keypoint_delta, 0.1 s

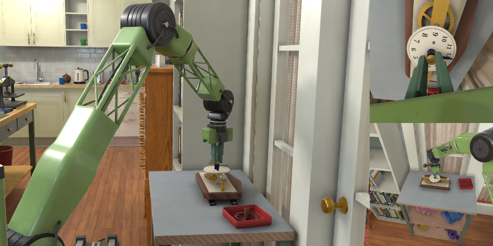R 127 416 1559, 0 100 0, 85 0 53, 16. Base. Camera 526, 0 16 99, 100 -1 0

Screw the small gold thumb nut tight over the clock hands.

R500500500506500513495500487 B500500500
